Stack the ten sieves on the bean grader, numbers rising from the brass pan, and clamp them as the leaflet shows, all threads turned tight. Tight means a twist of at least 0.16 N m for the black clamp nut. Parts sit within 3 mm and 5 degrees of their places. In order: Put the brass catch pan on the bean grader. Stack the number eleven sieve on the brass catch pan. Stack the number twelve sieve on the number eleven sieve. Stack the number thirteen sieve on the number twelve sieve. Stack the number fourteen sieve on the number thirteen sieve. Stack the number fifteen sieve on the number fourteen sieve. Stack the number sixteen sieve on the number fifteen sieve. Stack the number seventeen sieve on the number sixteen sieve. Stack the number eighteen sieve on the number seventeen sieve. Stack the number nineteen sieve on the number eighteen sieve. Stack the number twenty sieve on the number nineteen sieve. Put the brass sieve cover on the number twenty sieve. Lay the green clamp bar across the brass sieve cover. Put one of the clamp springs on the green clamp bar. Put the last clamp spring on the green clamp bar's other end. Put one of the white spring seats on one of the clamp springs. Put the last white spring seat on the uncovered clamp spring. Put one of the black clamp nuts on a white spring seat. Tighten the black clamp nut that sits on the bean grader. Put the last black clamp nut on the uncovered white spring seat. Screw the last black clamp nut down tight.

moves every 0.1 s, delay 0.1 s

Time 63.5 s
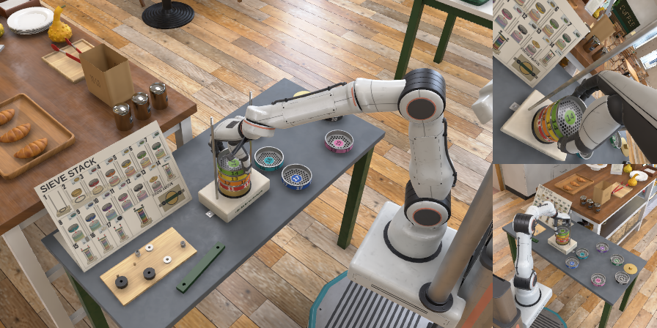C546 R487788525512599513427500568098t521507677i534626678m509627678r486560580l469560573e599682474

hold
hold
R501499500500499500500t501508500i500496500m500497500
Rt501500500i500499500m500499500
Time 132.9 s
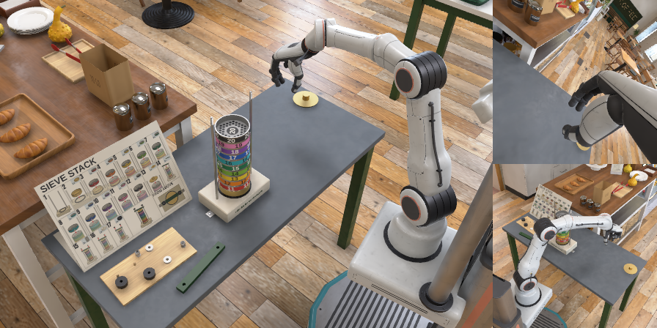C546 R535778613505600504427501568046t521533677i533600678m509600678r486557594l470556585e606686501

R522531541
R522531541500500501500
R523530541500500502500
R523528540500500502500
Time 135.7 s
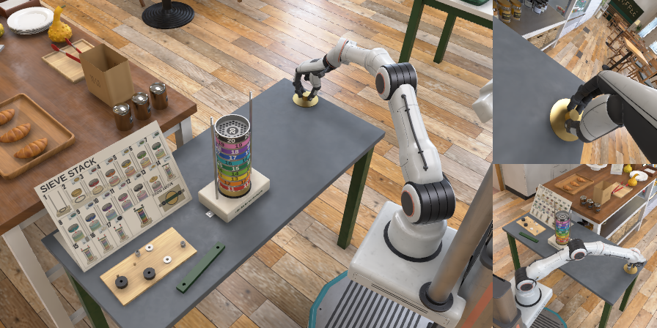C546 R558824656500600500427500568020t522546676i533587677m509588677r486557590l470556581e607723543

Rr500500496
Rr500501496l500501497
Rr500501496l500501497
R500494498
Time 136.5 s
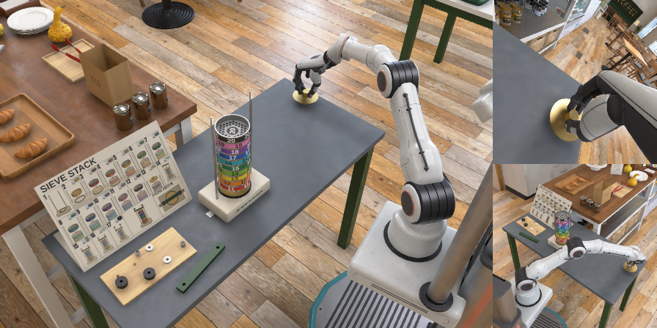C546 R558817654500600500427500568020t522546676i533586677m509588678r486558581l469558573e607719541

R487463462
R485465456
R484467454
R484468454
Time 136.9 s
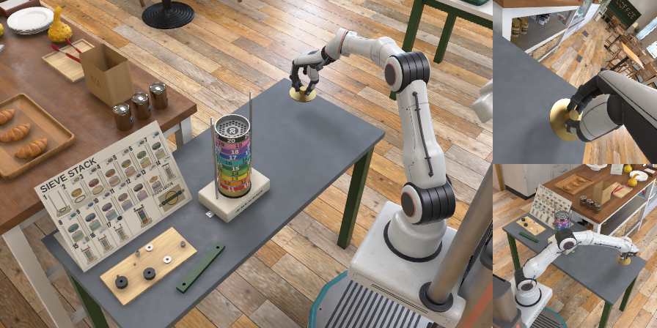C546 R552802638499600501427499568019t522546676i533586677m509588678r486560579l469559572e607703527

R485468453
R485468452
R485468452
R486468453
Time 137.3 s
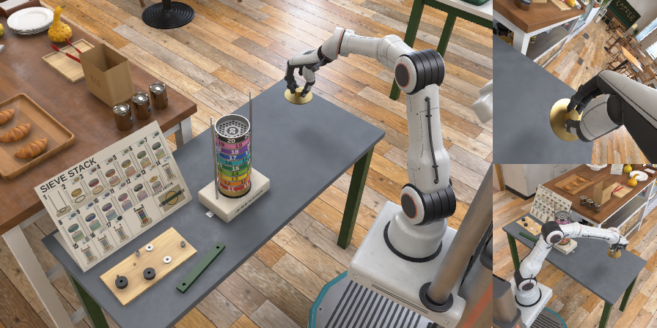C546 R546789618499600501427499568019t522546676i533586677m509588678r486560579l469559572e608690509

R486469453
R486469453
R487469453
R488468452
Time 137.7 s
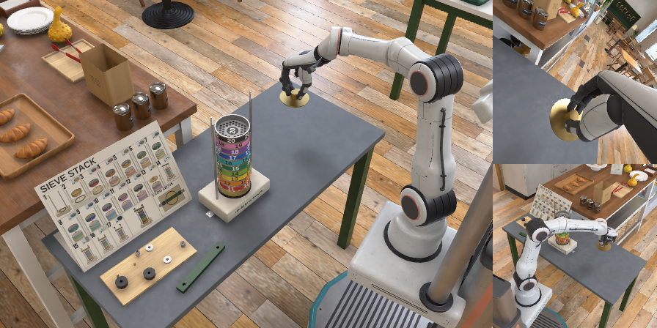C546 R540776598499600501427499568019t522546676i533586677m509588678r486560579l469559572e612682492

R490468453
R490467452
R490468453
R490468453
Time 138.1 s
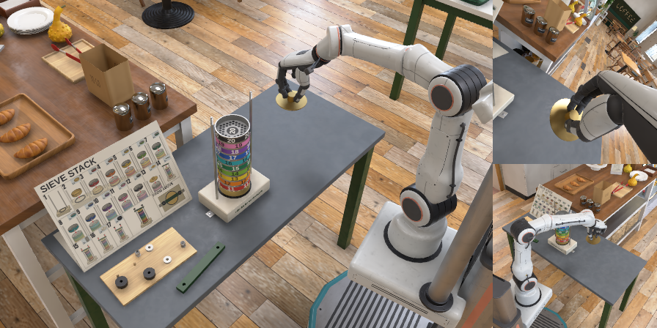C546 R535762578499600501427499568019t522546676i533586677m509588678r486560579l469559572e619679475

R491468453
R490468453i500495499m499493497r499501500
R489469453
R487470452
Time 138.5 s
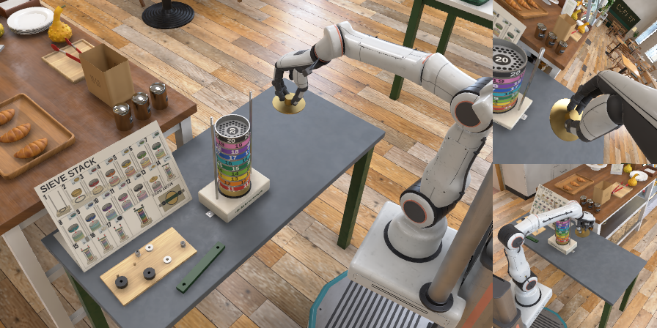C546 R531749557499600501427499568019t522547676i534586678m509588678r486560579l469559572e628679462

R484472453
R481475454
R479479458
R477482461
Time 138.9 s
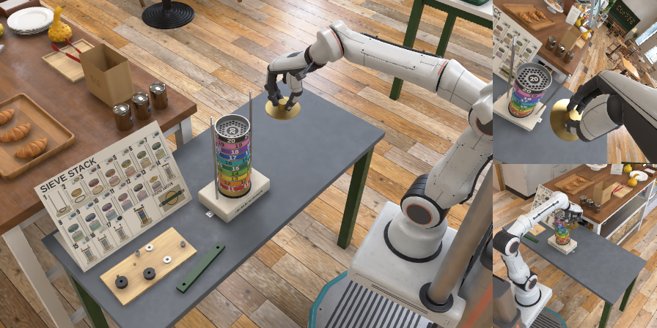C546 R524738537499600501427499568019t522547676i534586678m508588678r485561579l469559572e636680458

R473484464
R470489470
R465494476
R461499486
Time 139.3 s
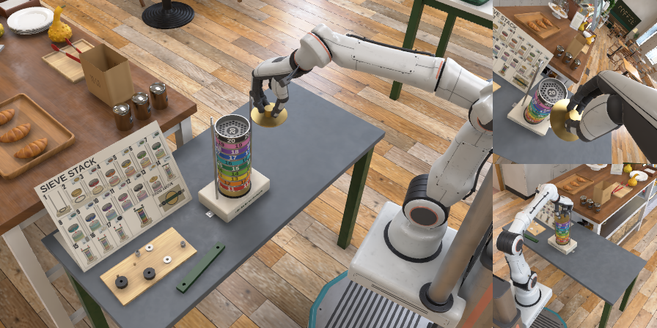C546 R512732522500600501427499568019t522547676i534586678m508588678r485561579l469559572e636679462

R459505497
R460510506
R463513512499500501500
R471513514
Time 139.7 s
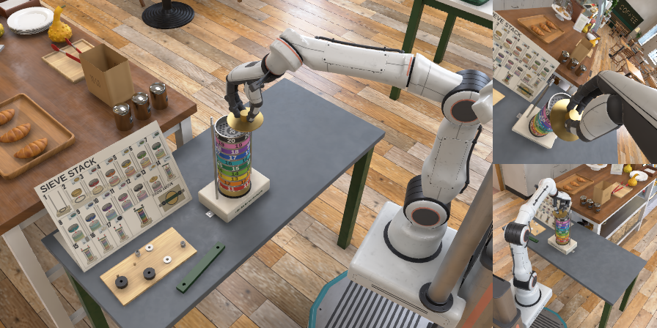C546 R495735521501600500426501568019t522547676i534586678m508588678r485561579l469559572e622678468

R480511513
R489507508
R497502504
hold
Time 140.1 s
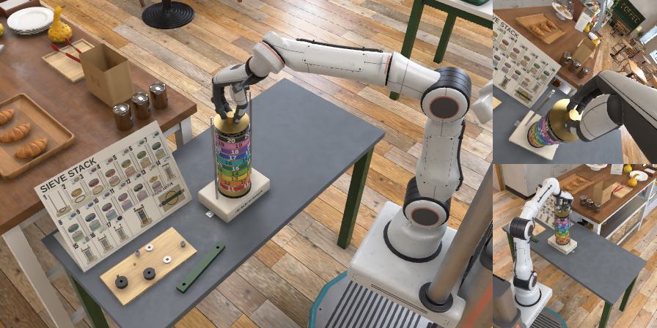C546 R486740525501600499426501568019t522547676i534586678m508588678r485561579l469559572e612679472

hold
hold
R503503500500500501500
R504507500500500502500
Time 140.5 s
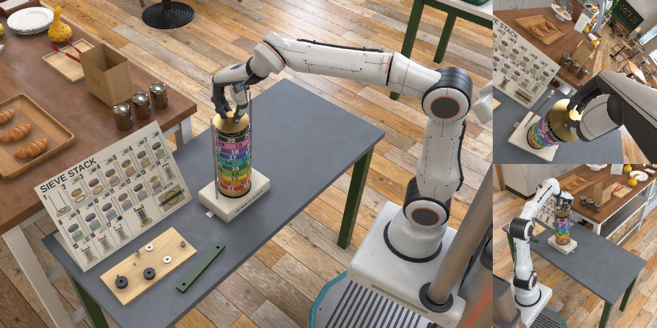C546 R486740526500600500426500568019t522547676i534586678m508588678r485561579l469559572e612679472

R504508500
R503507501
R501504501
R501502501
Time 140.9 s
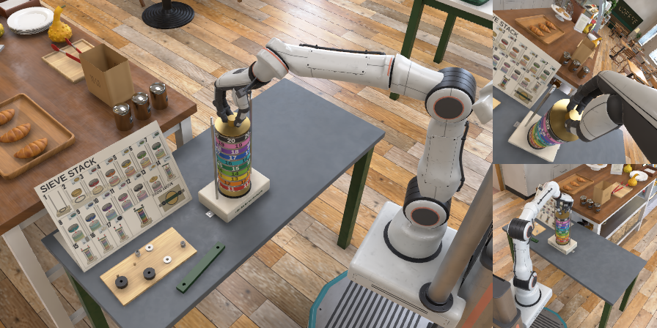C546 R487744526498600500426499568019t522547676i534586678m508588678r485561579l469559572e614679471

R501501501
R501501500
R501500500
hold
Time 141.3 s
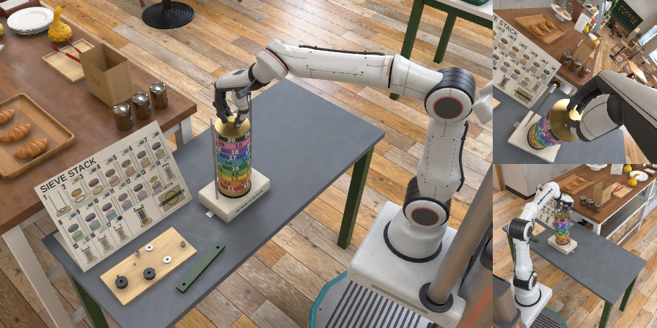C546 R487745526498600500426499568020t522546676i534586678m508588677r485561579l469559572e614679471

hold
Rt500506498i499498499m500496498
R501499500500499500500t500501500i500499500m500499500
R501499500500500500500t500499500i500501500m500501500
R502498500t500498500i500502500m500502500
R502491499t500498500i500503500m500503500
R502483499t500497500i500503500m500503500
R505478495t500492500i500509500m500508500r500500504l501498505
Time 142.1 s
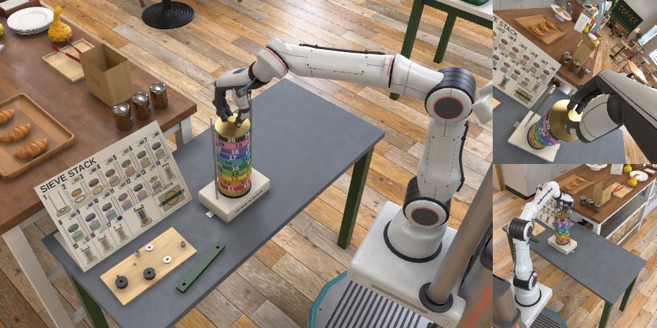C546 R487742526498600500426499568025t522544676i534589678m508591678r485561579l469559572e614679471

R509479489t500490500i500511500m500509500r500498505l500498504
R514484481r500497510l501497508
R516493473t500498500i500501500m501500500l501499505
R516504465m500498500r500500505
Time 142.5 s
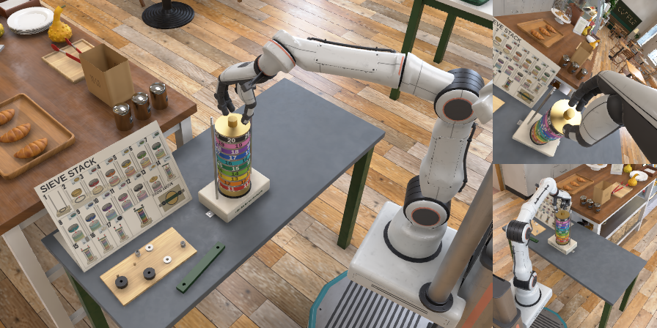C546 R492735520498600500427498568044t522534676i534600678m509600678r486558587l469556578e618678469

R515512460r500500503l501500502
R510519461m500499500r500500503l500500502
R503524464500499499500l500500502
R495531467r500499502l500500503
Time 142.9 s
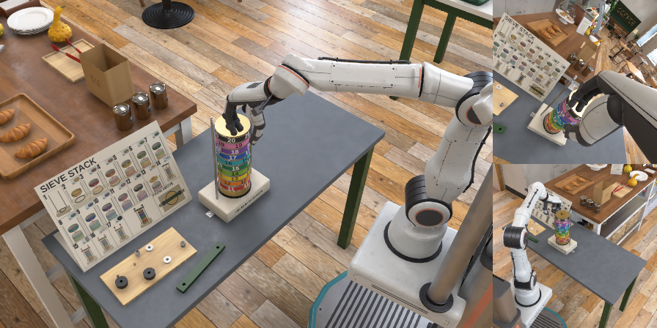C546 R497741503497600501427498568041t522535676i534597678m509597678r486558592l469556582e628678467

R488537467499498499500
R483540470
R481542472499498499500l501499501
R480542474499497500500
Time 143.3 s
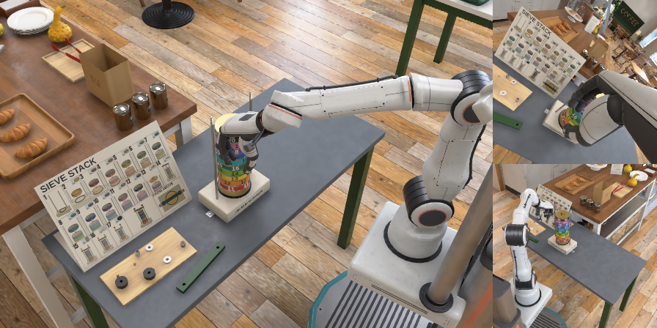C546 R491757489499600501425499566040t522535676i534597678m509597678r486557593l469556584e624678468

R480541475499497500500
R480542475499497500500
R480542475499497501500
R481542474
